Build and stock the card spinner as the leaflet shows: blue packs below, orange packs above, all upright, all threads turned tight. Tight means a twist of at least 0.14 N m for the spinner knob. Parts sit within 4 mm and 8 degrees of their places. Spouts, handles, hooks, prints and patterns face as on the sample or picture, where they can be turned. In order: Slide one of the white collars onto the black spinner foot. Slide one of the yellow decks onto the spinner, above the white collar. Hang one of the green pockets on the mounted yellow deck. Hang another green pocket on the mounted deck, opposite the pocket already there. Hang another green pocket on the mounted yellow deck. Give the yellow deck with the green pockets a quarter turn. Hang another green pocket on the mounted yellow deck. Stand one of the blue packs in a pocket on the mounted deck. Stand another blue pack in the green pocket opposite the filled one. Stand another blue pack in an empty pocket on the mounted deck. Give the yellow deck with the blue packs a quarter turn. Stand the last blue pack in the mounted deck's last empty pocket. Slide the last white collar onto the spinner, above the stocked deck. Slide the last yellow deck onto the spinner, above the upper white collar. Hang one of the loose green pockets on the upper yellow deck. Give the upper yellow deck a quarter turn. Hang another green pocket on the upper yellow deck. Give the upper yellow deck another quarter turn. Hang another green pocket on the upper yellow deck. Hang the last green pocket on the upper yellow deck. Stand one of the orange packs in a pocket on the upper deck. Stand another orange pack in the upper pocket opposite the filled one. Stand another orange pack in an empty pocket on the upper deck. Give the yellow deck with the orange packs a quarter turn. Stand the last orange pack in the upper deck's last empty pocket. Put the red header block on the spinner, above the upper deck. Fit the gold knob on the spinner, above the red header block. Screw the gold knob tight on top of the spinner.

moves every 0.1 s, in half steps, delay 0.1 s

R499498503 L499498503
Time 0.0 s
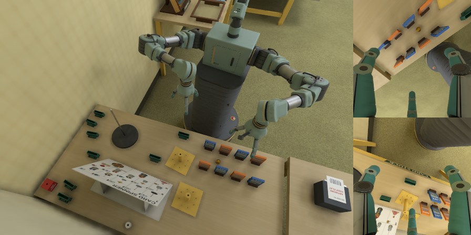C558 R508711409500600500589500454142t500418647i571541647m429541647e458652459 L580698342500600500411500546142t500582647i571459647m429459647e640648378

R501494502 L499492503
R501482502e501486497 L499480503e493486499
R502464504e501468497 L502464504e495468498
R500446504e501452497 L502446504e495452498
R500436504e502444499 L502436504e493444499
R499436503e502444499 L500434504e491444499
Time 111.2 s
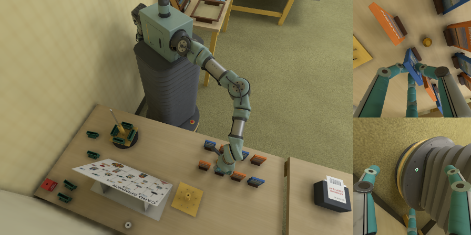C558 R447852578540587472522461410142t500418647i571541647m429541647e425731592 L556743322500600500532500595012t500515646i511493645m489492645e567658386

L440412469500502500500
L406420452500504500500
L376434450500514500500e426550449
L365446458500528500500i500505499m500505499e415536449
L359458478499550501500
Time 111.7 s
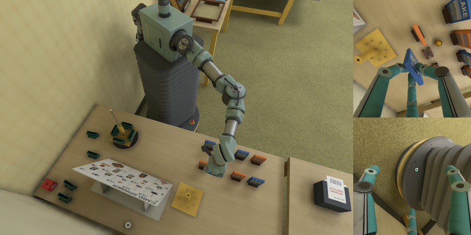C558 R447852578540587472522461410142t500418647i571541647m429541647e425731592 L538727313499600500537500593012t500516646i511493645m489493645e560663381

L360468496500566503500
L367478515499578504500
L374484522499584504500
L378490529497588506500
L379494533497588506500
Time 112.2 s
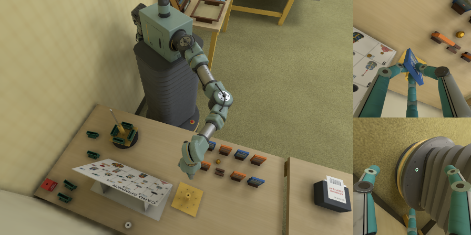C558 R447852578540587472522461410142t500418647i571541647m429541647e425731592 L504722314496600501585503553012t500516646i511493645m488493645e543666373

L382496539497588506500
L382496545497588506500
L382496550497586506500
L380496555496586507500
L380498560496582507500
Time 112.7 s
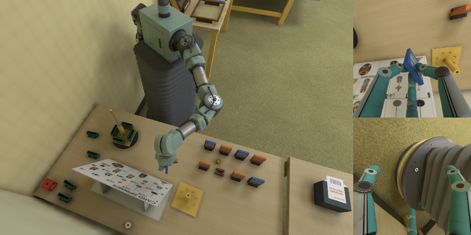C558 R447852578540587472522461410142t500418647i571541647m429541647e425731592 L479722322493600502600507493012t500516646i511493645m488493645e535668371

L380498566496580507500
L380498572494578506500
L380498577494576506500
L381500582494574506500t500492496i501505499
L381500584493572507500
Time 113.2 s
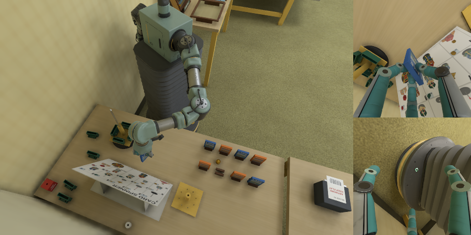C558 R446852578540587472522461410142t500418647i571541647m429541647e425731592 L448722340490599503572509431012t500516646i511493645m488493645e518670368

L384500584493572507500
L387500585493574507500
L391496580493576507500
L397496575491576508500
L408494566491576508500
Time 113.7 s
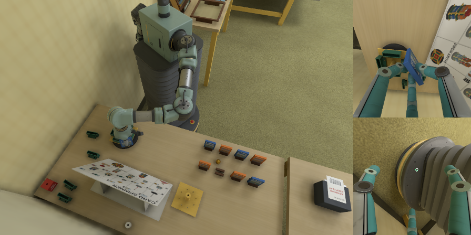C558 R446852578540587472522461410142t500418647i571541647m429541647e425731592 L425723357488599504526507404012t500516646i511493645m488493645e503671368

L423494558491576508500
L441502546493566507500
L457516533493552507500
L477526519496530504500
L491528508
